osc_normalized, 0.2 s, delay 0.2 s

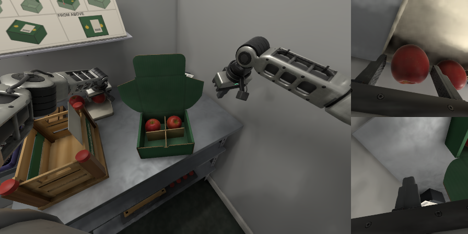R 587 -64 173, 35 17 -92, -46 89 -2, 0. L 609 566 47, 29 55 -78, -84 54 8, 84. Base. Head 13 46. Camera 119 18 497, 68 15 -72, 22 -98 0

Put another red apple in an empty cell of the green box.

[0.000, 0.000, 0.000, 0.000, 0.000, 0.000, 0.94, 0.001, 0.001, 0.002, 0.000, 0.000, 0.000, -0.46, 0.000, 0.000, 0.000, 0.000, 0.000]
